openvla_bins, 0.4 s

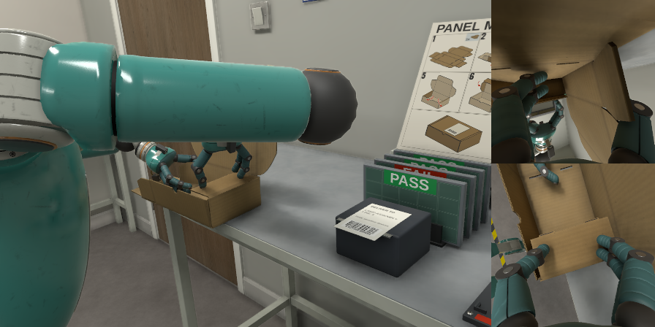R -55 28 908, -7 75 66, 86 -29 42, 72, tips 0 -45 146, 12 43 146, -12 44 147. L -134 41 1082, 86 47 -21, 45 -50 74, 77, tips 0 48 146, 12 -46 147, -12 -47 147. Base. Camera 1192, -9 -95 -31

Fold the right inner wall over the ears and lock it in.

137 136 125 159 177 152 143 128 129 128 128 128 128 128 128 128 123 141 130 137 127 129 159 128 128 128 128 128 128 128 128 128 128 128 128
